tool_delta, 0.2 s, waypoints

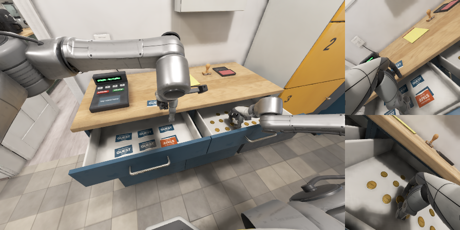R 353 527 492, 0 100 0, -29 0 96, 7, tips 17 35 123, 18 69 123, 7 48 72, -11 45 64. L -15 337 373, -1 100 0, 29 0 -96, 36, tips 13 -15 126, 17 -87 127, 7 -47 80, -11 -43 71. Camera 553, 0 68 73, 100 0 0

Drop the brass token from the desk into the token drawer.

R500500500t500499500i500501500m500500499r500500499 L500500500t500500500i499499500m500500499r500500500
